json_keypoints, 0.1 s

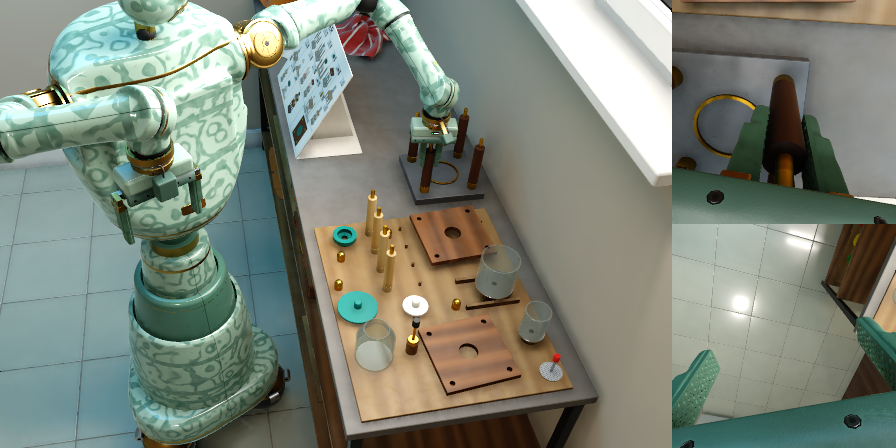R 430 -180 489, 1 0 -100, 0 100 0, 110. L 274 603 131, 0 0 -100, -59 -81 0, 25. Base. Camera 1249 -489 1314, -55 45 -70, 61 79 3
{"right": {"points": [429.6, -180.0, 609.1, 430.2, -245.5, 489.3, 430.1, -115.5, 488.9]}, "left": {"points": [273.5, 604.0, 250.9, 260.7, 585.3, 131.0, 287.3, 621.6, 130.9]}, "base": [0.0, 0.0, 0.000]}

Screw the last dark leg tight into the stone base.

{"right": {"points": [429.5, -180.0, 609.1, 430.2, -245.4, 489.3, 430.1, -115.4, 488.9]}, "left": {"points": [273.3, 603.8, 251.2, 263.4, 589.1, 131.2, 284.4, 617.4, 131.2]}, "base": [-0.1, 0.1, 0.000]}
